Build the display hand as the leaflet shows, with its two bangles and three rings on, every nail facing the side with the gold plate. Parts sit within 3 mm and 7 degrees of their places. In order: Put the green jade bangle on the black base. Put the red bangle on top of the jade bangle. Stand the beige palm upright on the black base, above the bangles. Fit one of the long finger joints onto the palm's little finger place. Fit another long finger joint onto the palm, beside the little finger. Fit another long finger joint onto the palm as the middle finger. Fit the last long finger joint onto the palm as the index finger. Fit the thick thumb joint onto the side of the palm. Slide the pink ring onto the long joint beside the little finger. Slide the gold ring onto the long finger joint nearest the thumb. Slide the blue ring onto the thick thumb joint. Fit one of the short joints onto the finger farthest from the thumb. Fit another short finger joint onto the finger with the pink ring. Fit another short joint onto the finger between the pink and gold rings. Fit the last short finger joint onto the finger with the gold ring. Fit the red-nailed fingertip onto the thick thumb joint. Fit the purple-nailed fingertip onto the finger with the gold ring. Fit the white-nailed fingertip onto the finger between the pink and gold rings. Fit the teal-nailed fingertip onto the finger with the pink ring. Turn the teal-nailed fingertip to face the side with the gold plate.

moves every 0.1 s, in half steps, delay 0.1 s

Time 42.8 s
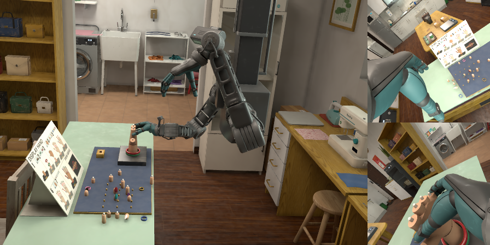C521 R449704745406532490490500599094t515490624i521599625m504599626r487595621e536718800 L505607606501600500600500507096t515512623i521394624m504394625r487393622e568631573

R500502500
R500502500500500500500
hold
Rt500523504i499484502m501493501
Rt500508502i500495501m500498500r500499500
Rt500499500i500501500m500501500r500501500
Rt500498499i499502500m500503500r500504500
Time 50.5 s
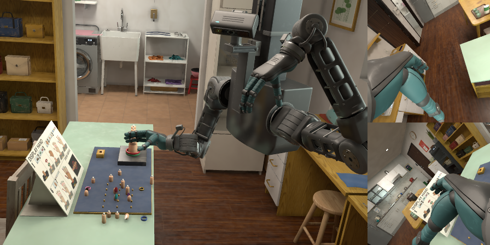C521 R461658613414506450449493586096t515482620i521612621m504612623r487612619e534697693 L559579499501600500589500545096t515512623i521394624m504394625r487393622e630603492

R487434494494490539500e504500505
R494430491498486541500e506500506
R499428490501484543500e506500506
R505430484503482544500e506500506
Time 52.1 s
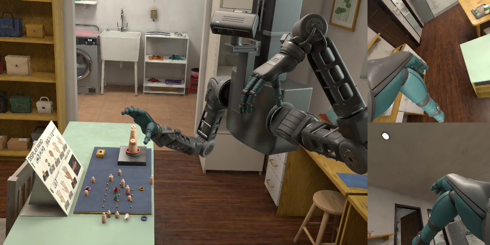C521 R467643588475511404450413504096t515482620i521612621m504612623r487612619e539697699 L559579499501600500589499545096t515512623i521394624m504394625r487393622e630603492

R461606513562502485500e509498508
R455610530559508481500e509500508
R451612547557514477500e508500505
R450610563555520473500e508500505
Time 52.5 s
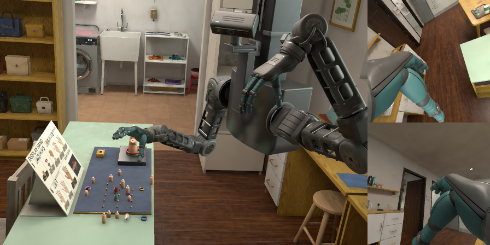C521 R459665592475549416440424473096t515482620i521612621m504612623r487612619e540696701 L559579499501600500589499545096t515512623i521394624m504394625r487393622e630603492

R454604577553524472500e508500505
R458596589550528470500e508500503
R461586599545532470500e508500503
R468578603542534472500e507500504
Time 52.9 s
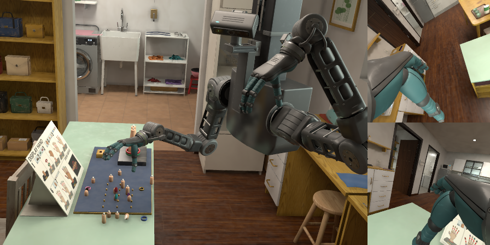C521 R449688611477581446421452463096t515482620i521612621m504612623r487612619e542696702 L559579499501600500589500545096t515512623i521394624m504394625r487393622e630603492

R476568605538536474500e506500506
R484556604535536475500
R491546601529536476500
R495538594526534478500
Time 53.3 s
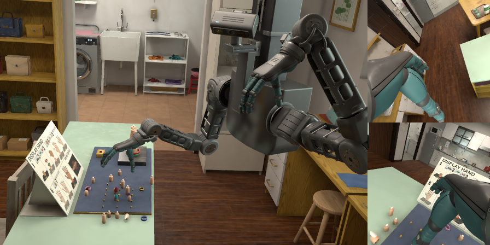C521 R444704638485596478404480479096t515482620i521612621m504612623r487612619e543696704 L559579499501600500589500545096t515512623i521394624m504394625r487393622e630603492

R500530585523532482500
R503522573521528485500
R505516563517524487500
R506514554514520490500
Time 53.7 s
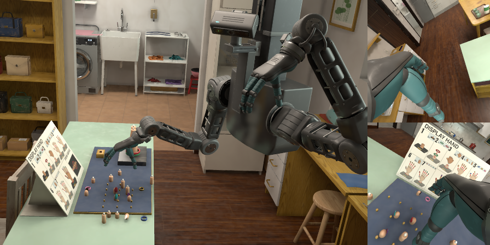C521 R445709653493600493400493497096t515482620i521612621m504612623r487612619e544696704 L559579499501600500589500545096t515512623i521394624m504394625r487393622e630603492

R507510542510518492500
R505506529506512494500
R502502515505506496500
R500502507
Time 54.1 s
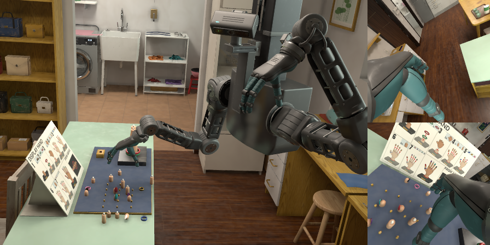C521 R446711662498600500400498508096t515482620i521612621m504612623r487612619e544696705 L559579499501600500589500545096t515512623i521394624m504394625r487393622e630603492

R500500500
R501500498500500500500
hold
R500500500
Rt500501500i500499500
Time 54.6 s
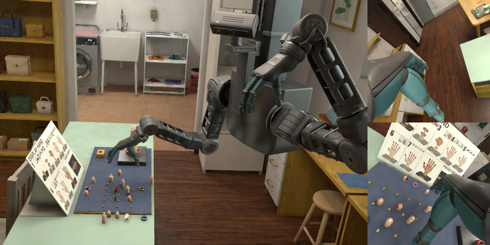C521 R446711662498600501400498508096t515482620i521612621m504612623r487612619e544696705 L559579499501600500589500545096t515512623i521394624m504394625r487393622e630603492

Rt500502501i501498501m501498500r500484502
Rt500504502i502496502m502496501r501449493
Rt500505503i503495502m502495502r502433464
Rt500505503i502496502m502496502r503452447
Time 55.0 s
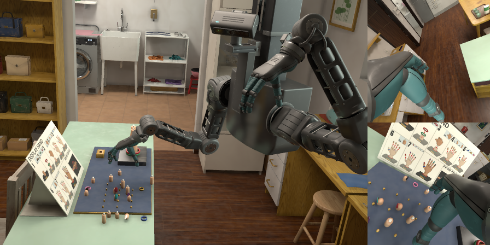C521 R446711662498600501400498508096t515485622i523608623m505608624r488558608e544696705 L559579499501600500589500545096t515512623i521394624m504394625r487393622e630603492

Rt500503501r502482459
Rr501498482
Rt500499500r500500495
hold
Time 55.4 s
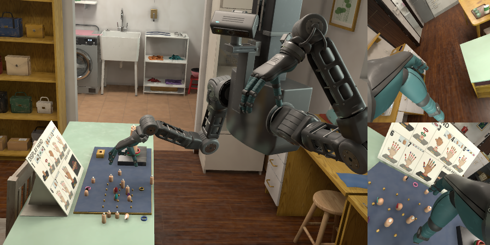C521 R446711662498600501400498508096t515488623i524606624m506606625r490540567e544696705 L559579499501600500589499545096t515512623i521394624m504394625r487393622e630603492

hold
hold
R500494500500498500500t500505501i500494501m500494500
R500492500500494500500t500512501i500486501m500487500
R500508500500492500500t500515501i500486500m500487500
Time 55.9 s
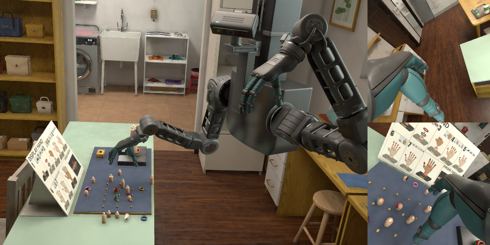C521 R446711662498600501400498507096t515491624i524601625m506602625r490540566e544696705 L559579499501600500589499545096t515512623i521394624m504394625r487393622e630603492

R502530501500490500500t500513500i500489499m500487500
R502540501500490500500t500513500i500488500m500488500
R500540500500490500500t500513500i500487500m500488500
R498538499499488502500t500513500i500487500m500488500
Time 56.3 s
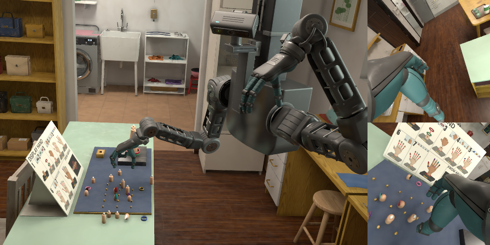C521 R447717663499600501400499500060t515509624i524583625m506585625r490540566e547695708 L559579499501600500589499545096t515512623i521394624m504394625r487393622e630603492

R500538500499488502500t500511500i500489500m500488500
R502538501498492499500t500509500i500496500m500494500
R500534500498494499500t500502500i500497500m500495500
R498518499t500502500i500498500m500497500
